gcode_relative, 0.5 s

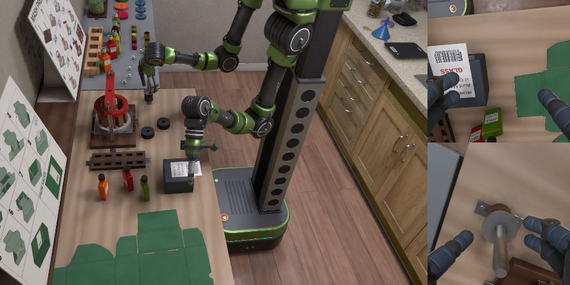R 537 -196 72, -1 0 -100, -50 86 0, 57, tips 0 -38 145, 12 36 146, -12 36 146. L 406 434 177, 0 0 -100, 18 98 0, 90, tips 0 54 146, 12 -53 147, -12 -52 146. Base. Camera 555 1306 1170, -17 -70 -69, -98 16 9

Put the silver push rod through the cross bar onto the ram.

T1 G91 G1 X-0.1 Y0.1 Z-10.4 A0.0 B0.0 C0.0 S55.3
T1 M100 (thumb) 0.0 1.9 0.0
T1 M100 (index) 0.0 -2.2 0.0
T1 M100 (middle) 0.0 -2.2 0.0
T2 G91 G1 X0.0 Y0.0 Z0.0 A0.0 B0.0 C0.0 S90.3
